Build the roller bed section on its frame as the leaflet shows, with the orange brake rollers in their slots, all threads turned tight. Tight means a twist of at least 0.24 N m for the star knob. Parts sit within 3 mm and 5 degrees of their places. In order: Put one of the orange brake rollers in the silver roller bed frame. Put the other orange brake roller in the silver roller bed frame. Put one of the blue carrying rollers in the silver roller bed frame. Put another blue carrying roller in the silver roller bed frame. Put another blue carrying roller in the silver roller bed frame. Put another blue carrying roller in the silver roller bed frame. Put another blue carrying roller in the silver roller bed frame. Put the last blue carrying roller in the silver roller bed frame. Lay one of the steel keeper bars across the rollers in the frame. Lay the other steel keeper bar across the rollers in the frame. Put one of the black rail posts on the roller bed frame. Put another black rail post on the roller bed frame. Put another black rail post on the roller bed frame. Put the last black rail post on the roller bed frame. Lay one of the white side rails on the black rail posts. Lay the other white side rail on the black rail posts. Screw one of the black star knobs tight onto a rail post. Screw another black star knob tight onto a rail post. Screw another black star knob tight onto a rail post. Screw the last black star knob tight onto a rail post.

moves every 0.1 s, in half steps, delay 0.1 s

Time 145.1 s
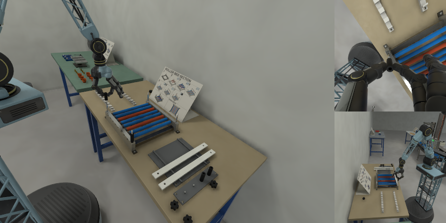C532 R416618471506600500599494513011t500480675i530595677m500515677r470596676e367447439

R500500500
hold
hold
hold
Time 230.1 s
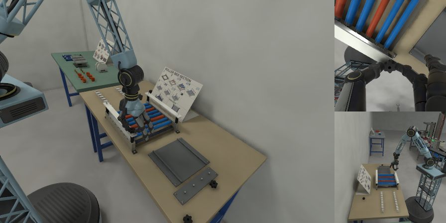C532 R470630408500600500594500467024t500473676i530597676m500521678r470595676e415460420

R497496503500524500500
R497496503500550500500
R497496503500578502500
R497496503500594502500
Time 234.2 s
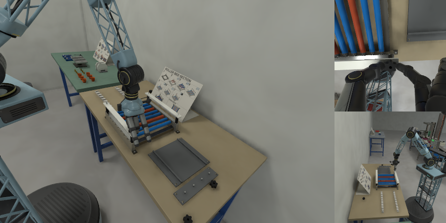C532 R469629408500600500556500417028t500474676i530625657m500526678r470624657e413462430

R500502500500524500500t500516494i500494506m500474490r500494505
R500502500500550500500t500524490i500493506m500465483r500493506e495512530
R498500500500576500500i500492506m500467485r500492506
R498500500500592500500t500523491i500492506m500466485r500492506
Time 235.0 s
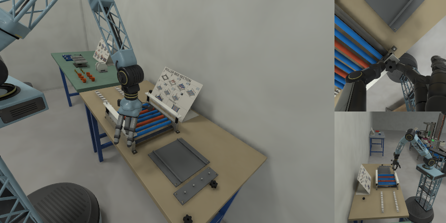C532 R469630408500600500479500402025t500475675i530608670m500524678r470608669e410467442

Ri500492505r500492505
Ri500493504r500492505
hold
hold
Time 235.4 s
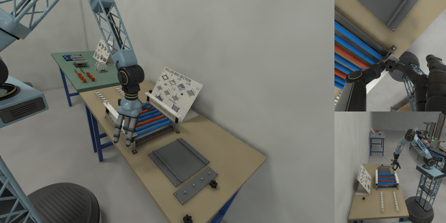C532 R469630408499600500477500403025t500475675i530600674m500524678r470600674e410468443

hold
Ri500498501
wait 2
R500500500500488500500t500514495m500478492
R500500500500474500500t500502499i500501500m500496499
R500500500502480500500t500499500m500501500
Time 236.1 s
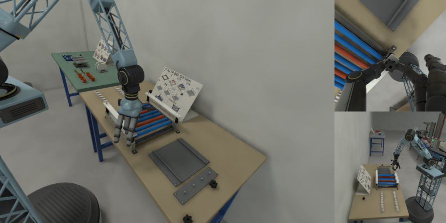C532 R469630408499600500481500402025t500475675i530598675m500524678r470598676e410467442

hold
Rt500499500
Rt500499500m500501500
Rt500496500m500503500
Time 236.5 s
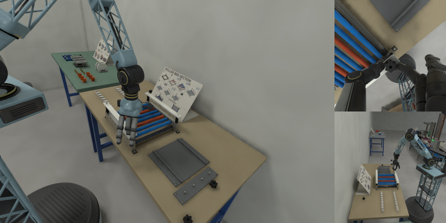C532 R469629408499600501490501400029t500474676i530599675m500526678r470598676e411466440

Rt500493500i500510494m500505500r500512493
Rt500494500i500517489r500515491
Ri500515490m500502500r500516490
R500498500t500499500i500512491r500513490
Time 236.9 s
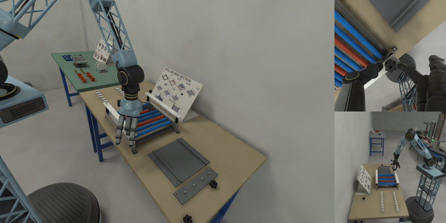C532 R469630408499600501490501401040t500468676i530610669m500531678r470609669e411466440

R500484500i500511491r500511491
R502470498t500499500i500509492m500501500r500509492
R511460485500498500500r500507495e482486500
R523462468500492500500i500503497
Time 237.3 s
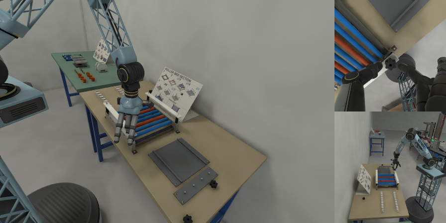C532 R470624407500600501490501400041t500467676i530623658m500531678r470623658e408464440

R545474445500476500500
R559488427500458500500
R565498417500444500500
R564504420500440500500i500501500
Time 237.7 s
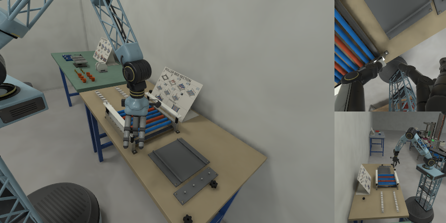C532 R480621396499600501512501401042t500466676i530624657m500532678r470624657e412464434

R559506425500438500500
R557508427500438498500
R556510430500438498500
R554512430500438498500
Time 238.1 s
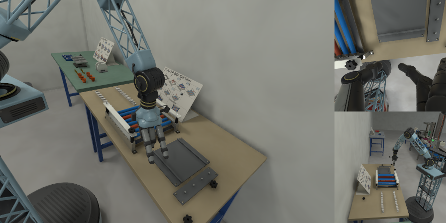C532 R494623378499600500559501419042t500466676i530625657m500532678r470624657e427468416

R556514430500438498500
R557514427500438498500
R559516425500438500500
R560520423500438500500
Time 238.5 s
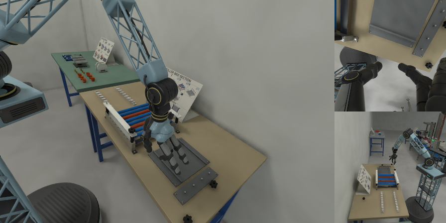C532 R504626365499600500586501449042t500466676i530625657m500532678r470624657e434471405

R565524417502440498500
R570526410502442498500e548550421
R575528405500448498500
R577534406500456498500
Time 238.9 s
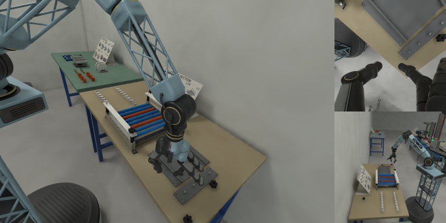C532 R518630348498600500600502490042t500466676i530625657m500532678r470624657e444480389

R573538407500466498500
R568540413502476498500
R557540427500488498500
R543538445500496498500
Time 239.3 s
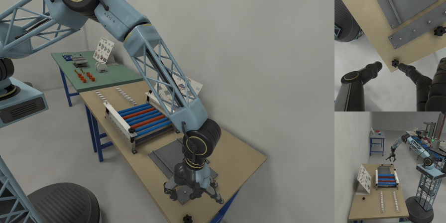C532 R534638329498600501599502514042t500466676i530625657m500532678r470624657e454496374

R527536467
R516534480499500496500
R506528492
R502518500500500498500
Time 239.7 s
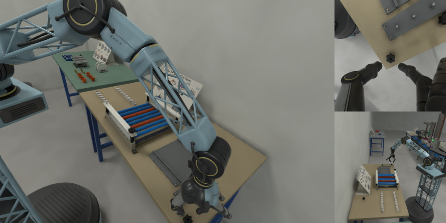C532 R539646323499600500599501515042t500466676i530625657m500532678r470624657e458507367

R498508502
hold
hold
hold
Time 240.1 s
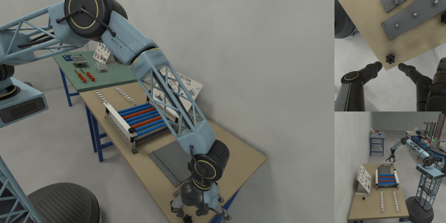C532 R539648323499600500599501515042t500466676i530625657m500532678r470624657e459508366

R500500500
hold
R500500500
hold
R500502500
R500516500500496500500
R502532500500494500500
R502546500
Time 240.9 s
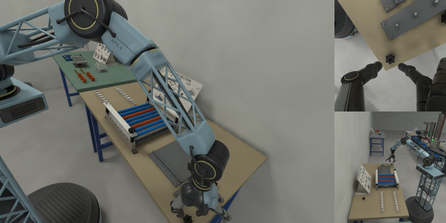C532 R539649323499600500599501515042t500466676i530625657m500532678r470624657e459509366

R500550500500498498500t500501500m500498500
R498542500t500505500m500495500
R498528500
R500514500m500495500
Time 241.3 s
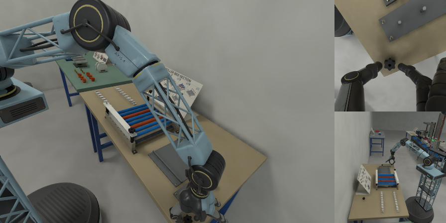C532 R539659322500600500598500518037t500468676i530625657m500529678r470624657e462516365

Rt500504500m500495500
Rt500504500m500495500
Rt500504500m500495500
Rt500501500m500498499
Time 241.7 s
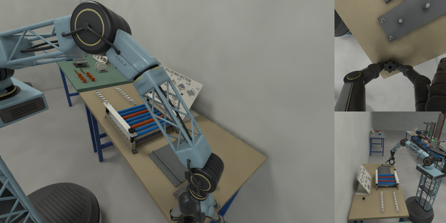C532 R539660322500600500598500518029t500472676i530625657m500525678r470624657e462516364

Rt500508497i500498502m500486495r500497503
Rt500517494i500494505m500473489r500493506
Rt500523490i500491508m500465483r500493506
Rt500522491i500491507m500466484r500492506
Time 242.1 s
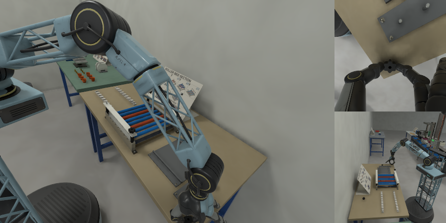C532 R539660322500600500598500518025t500474675i530623659m500522678r470622659e462516364

Rt500523491i500492506m500466484r500492506
R498498502i500492506r500492506
R498484502i500492505r500492505
R500468508i500492505r500492505
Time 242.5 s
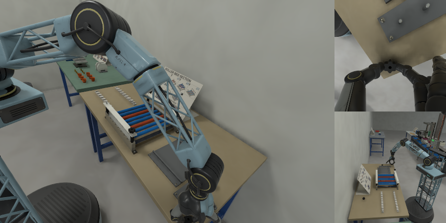C532 R539660323500600500598500518024t500475675i530613667m500522677r470613667e462516364

R498452529i500495503r500492505
R496446556500496500500i500494503r500492505
R497442585500490500500
R493444602500484502500
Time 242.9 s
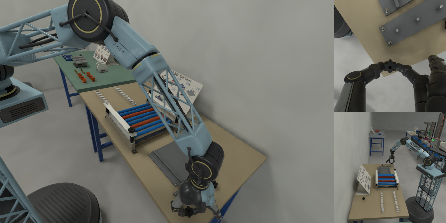C532 R539652328500600500598499518024t500475675i530605672m500522677r470603673e460508369

R491448615498476502500i500495502r500499500e480446572
R492450619498466502500e477450569
R493454621500454502500i500495502e475454559
R492458619500444502500r500498501
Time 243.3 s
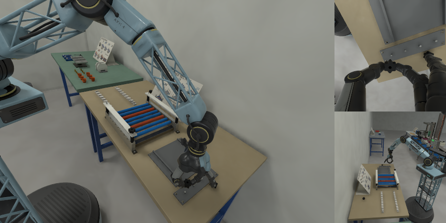C532 R537641351500600500594500535024t500475675i530598675m500522677r470599675e455496382

R494460616500436500500
R494464616500430500500r500497501
R494466608500428502500
R495470604500426502500
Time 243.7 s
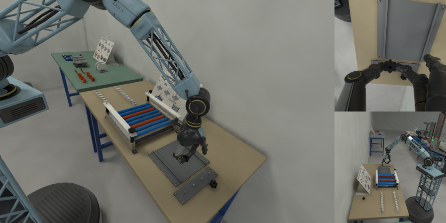C532 R536632375500600500569500572024t500475675i530595676m500522677r470597675e449488391

R496474597500426502500r500498501
R495474594500426500500
R494476590502426500500
R494480590502426502500
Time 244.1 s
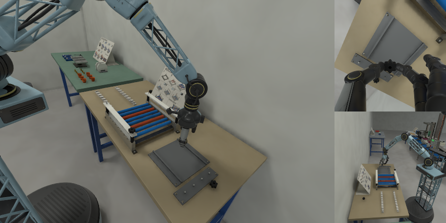C532 R534627396500600499522501598024t500475675i530595676m500522677r470595676e446483395

R493482588500426502500
R496482589500426500500
R494482590502426500500
R494484590502426500500
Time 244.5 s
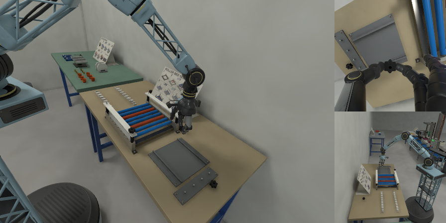C532 R533623415500600500468500595024t500475675i530595676m500522677r470595677e444482397

R495486594500426500500
R495488602500426500500
R494492606500428500500
R494496606502434500500
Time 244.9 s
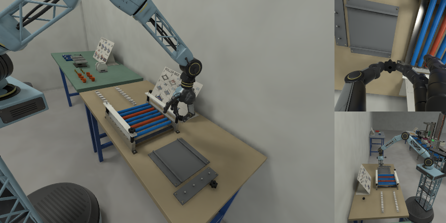C532 R532620435500600500423500564024t500475675i530595676m500522677r470594677e444483400

R493504596502450500500
R496508579502468500500
R497512558500484500500
R497514540
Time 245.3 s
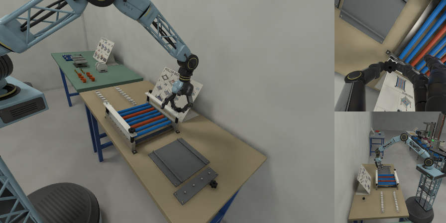C532 R530620454500600500405500531024t500475675i530595676m500522677r470594677e446487406

R499516521
R497514507502500498500
R500510500
hold
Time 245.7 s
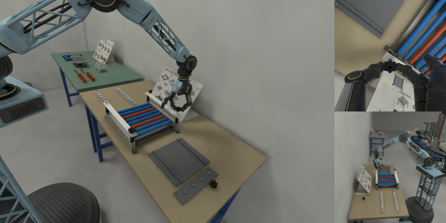C532 R530623460500600500404500529024t500475675i530595676m500522677r470594677e447490410

R500500500
hold
hold
hold
R498508498498500502500
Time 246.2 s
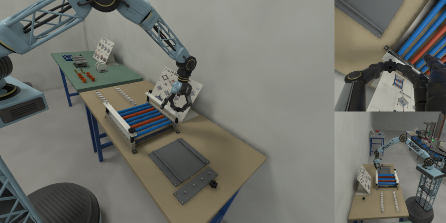C532 R530623460500600500404500529024t500475675i530595676m500522677r470594677e447490410

R498516498499500504500
R500522498
R502520500
R500514500
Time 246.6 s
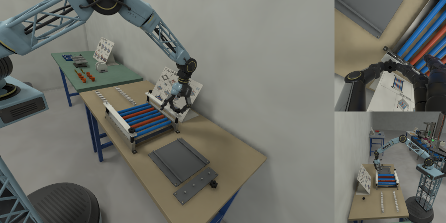C532 R530626459498600500404498529024t500475675i530595676m500522677r470594677e449492410

R498510500
R500506500
R500502500
hold
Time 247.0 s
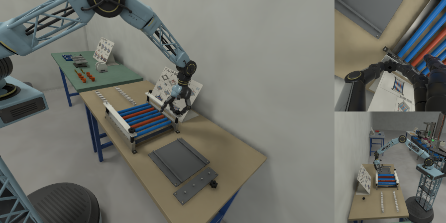C532 R530629459498600500404498529024t500475675i530595676m500522677r470594677e450494410

hold
R500500500500522500500e494496518
R500500500500550500500
R500500500498576500500
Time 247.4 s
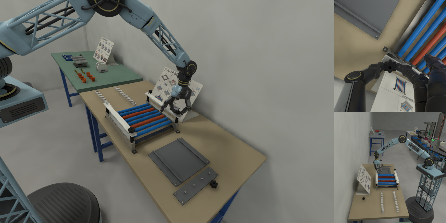C532 R530629459498600500408498538024t500474675i530595676m500522677r470594677e449493411

R500500500498592500500
R500500500500600498500
R498500500500600498500t500519493m500470487
R498500500500588500500t500508498m500487496
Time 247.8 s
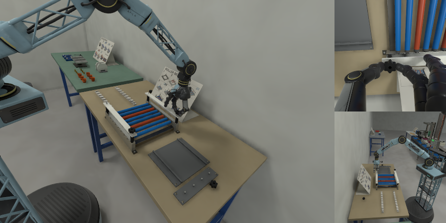C532 R530629459499600501451499587024t500474675i530595676m500522677r470594677e446492418

R500500500500570500500t500499500m500500501
R498500502498540500500m500501500
R498500502498516500500
R499502504t500500499m500501499
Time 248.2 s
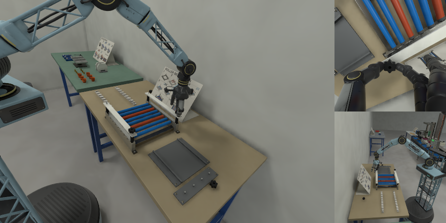C532 R530629459499600501491499600028t500472676i530595676m500523678r470594677e444492424

R499500506498498498500t500499500m500502500
R498500509t500495500i500507497m500508500r500507497
R498500511t500493500i500518490r500517491
R498500509t500494500i500520488r500517490
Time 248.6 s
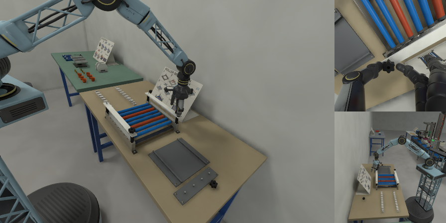C532 R530629461499600499492500600039t500467676i530602673m500529678r470601674e443492426

R495500505t500495500i500518488r500516490
R483500508i500513490r500514490
R470498511i500509493r500512491
R468498524i500506495
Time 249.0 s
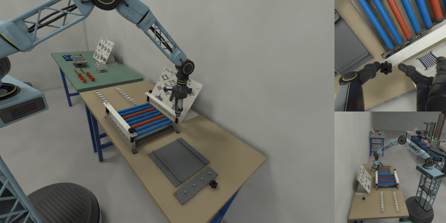C532 R528629462499600500491500600047t500461676i530620661m500531678r470619662e443491426

R473500535t500503500r500504496
R489502543t500505500r500503497
R504500546t500507499r500504497
R523500540t500508499r500505496
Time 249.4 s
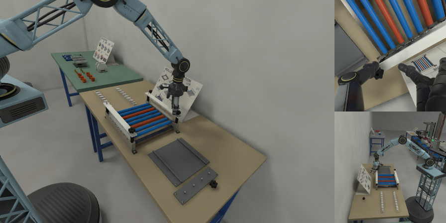C532 R523629468499600499492501600050t500458676i530624657m500532678r470621660e440490429

R542500531t500510499r500503497
R558500513t500509499
R555504489
R542502470502498500500t500499501r500503497
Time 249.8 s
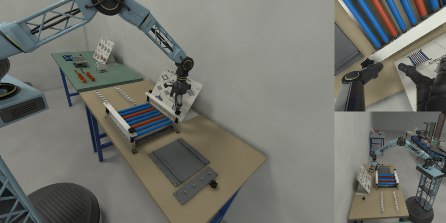C532 R530629474499600499492501600038t500471675i530624657m500532678r470622659e442495433

R529502458t500496501
R512502454t500494502
R493504452t500491502
R474502457t500489502
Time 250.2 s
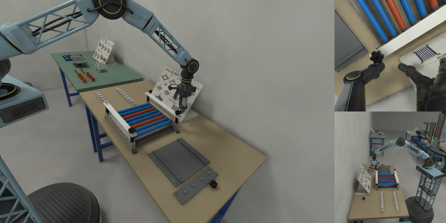C532 R536629467500600500492500600035t500474674i530624657m500532678r470622659e446498429

R457502465t500487502
R445502486t500489502
R450500507
R462502523
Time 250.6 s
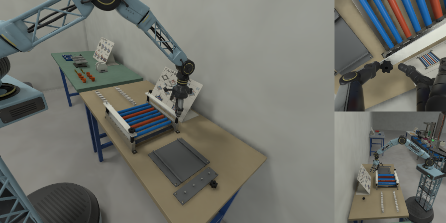C532 R528629462500600500491500600048t500460677i530624657m500532678r470622659e443492426

R475500533t500503499
R491500539t500505499
R504500544t500508498
R524498542t500509498
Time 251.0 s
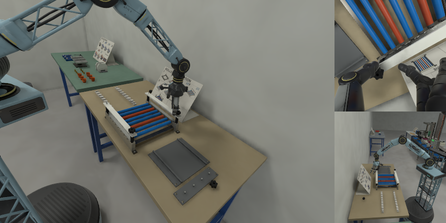C532 R523629468499600500492500600051t500457677i530624657m500532678r470622659e440490429

R542498531t500511498
R558498513t500510498
R555504489t500503500
R541502472t500499501
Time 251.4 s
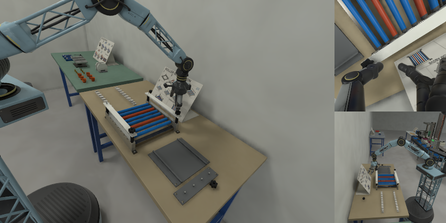C532 R530629474499600499493500600037t500471674i530624657m500532678r470622659e443495432

R528502461t500496501
R512502452t500494502
R497502449t500491502
R475502454t500488503
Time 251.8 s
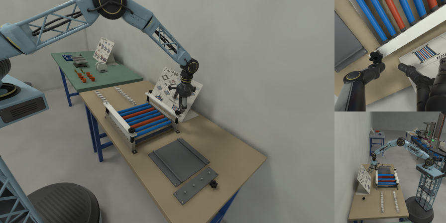C532 R535629468500600500491500600033t500475673i530624657m500532678r470622659e446498429

R459502462t500486503
R456502477t500487503
Rt500493501
hold
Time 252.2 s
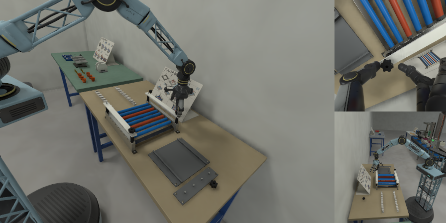C532 R530629461500600500491500600047t500461677i530624657m500532678r470622659e444492425

Rt500502499
Rt500506499
Rt500507499
hold
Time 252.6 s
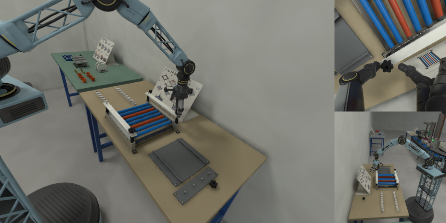C532 R530629461499600500492500600047t500462676i530624657m500532678r470622659e444492425

R493500504t500505499
R478500509t500505499
R465500518
R464500533t500506499
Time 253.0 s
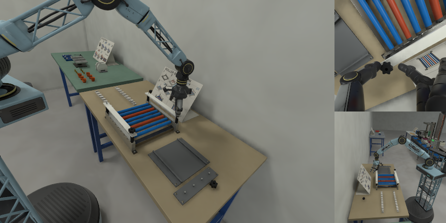C532 R527629462499600500492500600045t500463676i530624657m500532678r470622659e443491425

R479500542t500506499e486500530
R497500548t500507499
R515500548t500508499
R533502538t500507499
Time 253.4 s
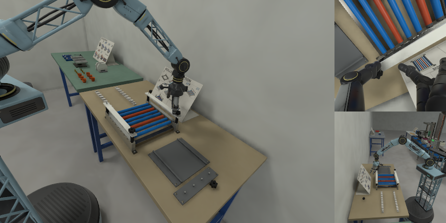C532 R524629471499600500493500600042t500466676i530624657m500532678r470622659e440491431

R546500520
R547502499
R542502484t500497500
R534502468t500495501
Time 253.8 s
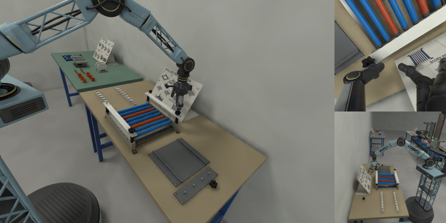C532 R532629473499600500492500600035t500473675i530624657m500532678r470622659e443497433

R521502456t500494501
R503502450t500492502
R483502455t500490502
R465502465t500489502
